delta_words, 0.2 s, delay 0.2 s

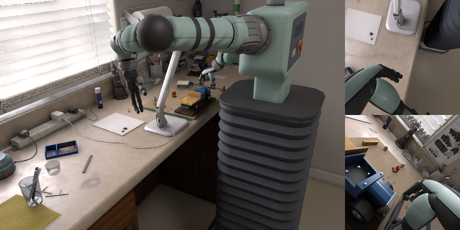R 161 533 1453, 0 100 -1, -85 0 53, 49, tips 12 -2 105, 13 82 106, 5 37 53. L -115 381 909, 39 57 -72, 27 -82 -50, 81, tips 13 10 103, 18 -89 104, 3 -90 105. Base. Camera 612, -2 43 90, 100 4 0

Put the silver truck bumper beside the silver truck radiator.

R down 5 near 3 cw 2 close 15t500511501i500490501m500500500 L right 0 B500500500
